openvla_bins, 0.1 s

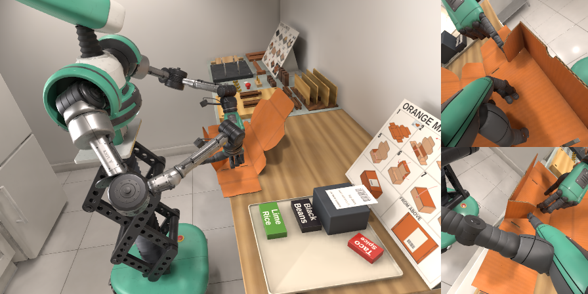R 37 101 1003, 14 92 36, -7 -36 93, 79, tips 122 1 31, 24 149 90, 6 40 64, -10 38 58, -21 38 54. L 47 -12 1209, 9 75 66, -17 -64 75, 53, tips 15 -13 124, 24 -81 125, 7 -81 125, -10 -41 66, -22 -39 59. Base. Camera 1549, -12 -83 -54

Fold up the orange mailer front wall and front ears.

124 126 133 128 128 128 212 128 128 128 130 128 129 128 128 128 128 128 128 128 128 128 128 128 128 128 128 128 138 128 128 128 127 129 128 128 128 128 128 128 128 128 128 128 128 128 128
